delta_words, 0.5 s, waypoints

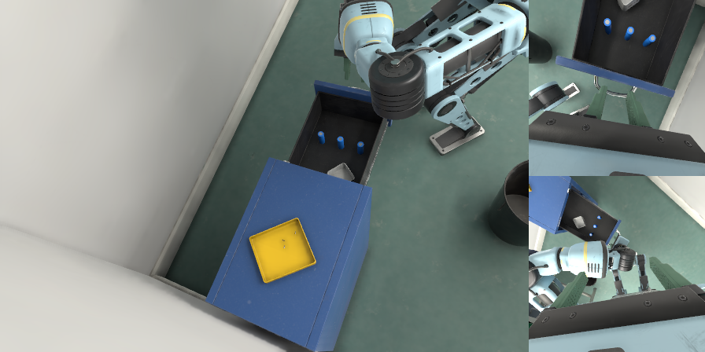R 20 553 706, 0 100 0, -37 0 93, 110. L 51 938 694, -8 97 -24, -94 0 33, 35. Camera 1562, -20 90 40, 98 22 0

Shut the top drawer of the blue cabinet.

R right 0 L down 44 away 3 tipaway 2 cw 4 close 12
